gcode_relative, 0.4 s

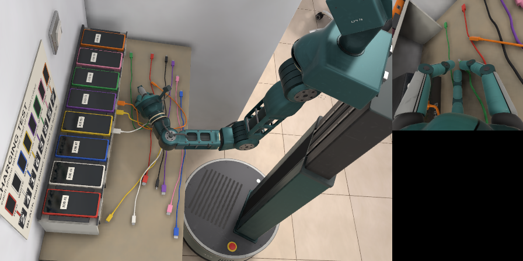R 540 18 30, 62 -60 -52, -54 15 -83, 12, tips 0 -15 152, 11 6 151, -13 8 152. Base. Camera 205 733 1228, 7 -49 -87, -89 -41 17

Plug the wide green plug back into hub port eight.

G91 G1 X-1.2 Y-1.5 Z-1.5 A0.0 B0.0 C0.0 S15.8
M100 (index) 2.6 1.4 1.7
